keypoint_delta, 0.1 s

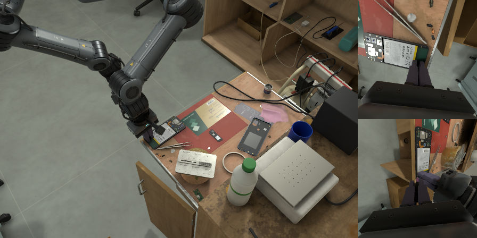R -161 885 669, 43 72 -54, 59 -68 -44, 11. L -122 929 616, 10 99 9, -75 14 -64, 7. Camera 1696, -1 80 60, 100 1 0

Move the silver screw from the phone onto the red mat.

R500500500507492495494507505 L500501500497500497503499503
